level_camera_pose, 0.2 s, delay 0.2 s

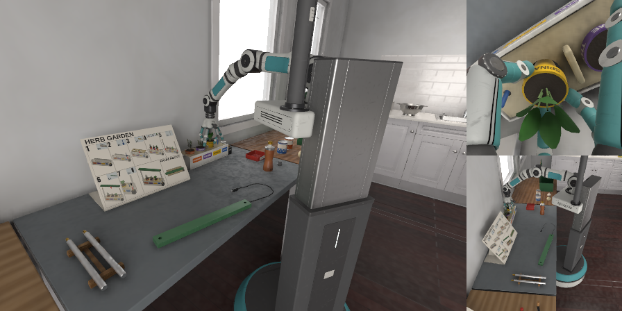R -132 433 1427, 0 100 0, -85 0 53, 51, tips 0 -33 146, 100 -33 140, 20 28 147, -19 27 147, -92 -30 144. Base. Camera 547, 1 35 94, 100 -4 0
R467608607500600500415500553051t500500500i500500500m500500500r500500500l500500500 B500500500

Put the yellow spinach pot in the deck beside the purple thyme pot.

R467614607500600501415500553036t500510496m495494497r505492497
